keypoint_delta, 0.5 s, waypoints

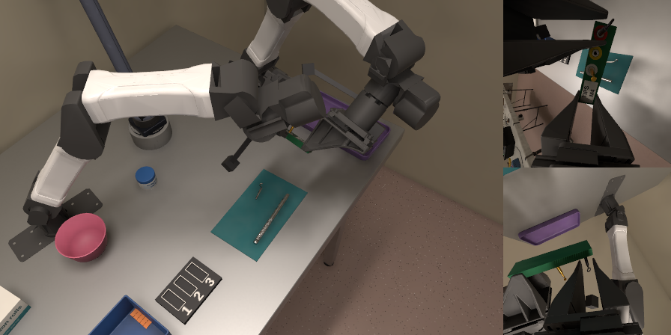R 21 605 580, 26 48 83, -84 -32 45, 20. L 84 640 527, -59 70 -41, 35 67 65, 25. Camera 1604, -3 80 60, 100 4 0

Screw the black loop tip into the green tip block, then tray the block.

R500501500484493509517505492 L500500500496493493504507507
